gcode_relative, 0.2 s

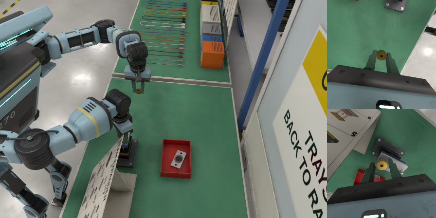R 516 98 159, 1 0 -100, -82 58 -1, 37. L 482 347 206, 0 -1 -100, -97 -23 0, 27. Base. Camera 878 -524 1041, -21 68 -71, 94 33 4

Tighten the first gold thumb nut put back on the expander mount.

T1 G91 G1 X0.0 Y0.0 Z0.0 A0.0 B0.0 C-5.7 S20.2
T2 G91 G1 X0.0 Y0.0 Z0.0 A0.0 B0.0 C0.0 S20.2
